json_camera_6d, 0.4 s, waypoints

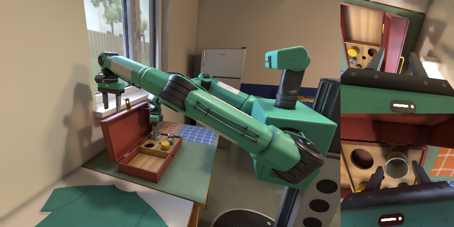R -90 117 1009, -2 95 31, 10 -31 95, 65. L -270 -27 761, -6 94 33, -94 -17 30, 57. Base. Camera 516, 2 -95 -31
{"right": {"position": [-0.090, 0.117, 1.009], "rotation": [-0.995, -0.052, 0.089, 0.100, -0.309, 0.946], "gripper": 0.065}, "left": {"position": [-0.270, -0.027, 0.761], "rotation": [-0.340, 0.286, -0.896, -0.938, -0.167, 0.303], "gripper": 0.057}, "base": [0.000, 0.000, 0.000]}

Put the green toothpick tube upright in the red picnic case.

{"right": {"position": [-0.069, 0.051, 1.051], "rotation": [-0.994, -0.056, 0.096, 0.108, -0.307, 0.946], "gripper": 0.065}, "left": {"position": [-0.268, -0.025, 0.761], "rotation": [-0.353, 0.284, -0.891, -0.934, -0.170, 0.316], "gripper": 0.057}, "base": [0.001, 0.000, -0.001]}
